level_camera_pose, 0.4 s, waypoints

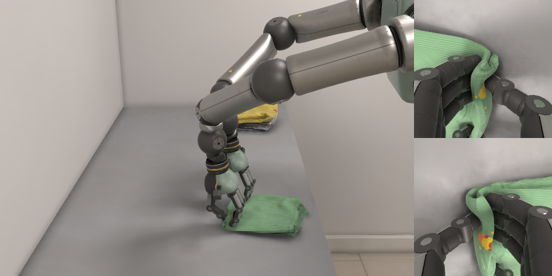R 72 741 1559, 15 98 -11, 94 -18 -29, 6, tips 0 -10 142, 23 11 144, 0 14 146, -23 12 145. L 38 740 1432, 17 98 3, -96 16 21, 5, tips 0 9 142, 23 -10 145, 0 -13 146, -23 -11 145. Base. Camera 763, -1 33 94, 100 3 0
R518685640515598489594482471006t500500500i500500500m500500500r500500500 L510685608517598503404516521005t500500500i500500500m500500500r500500500 B500500500

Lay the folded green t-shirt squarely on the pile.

R519685640515598489594482471000t500509497i500496500m500492498r500495498 L510685608517598503404516521000t500492497i500505498m500509497r500505499
